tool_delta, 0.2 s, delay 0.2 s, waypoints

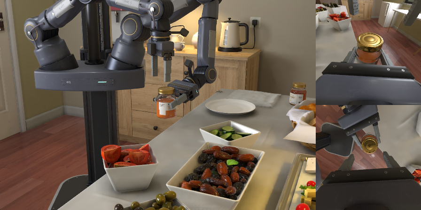R 7 278 1274, -1 100 0, 43 0 -90, 88. L 22 374 1272, -70 30 -65, -68 0 73, 67. Camera 472, 0 29 96, 100 1 0

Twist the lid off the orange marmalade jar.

R516506508500500509500 L501503502499500500490
